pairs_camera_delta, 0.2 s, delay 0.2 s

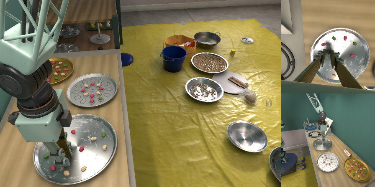R -245 203 681, 1 73 68, -1 -68 73, 22. Camera 658, 0 -73 -68

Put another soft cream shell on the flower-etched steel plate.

position x=+0 y=+4 z=+4 rotation rx=+0.1 ry=-0.3 rz=+0.0
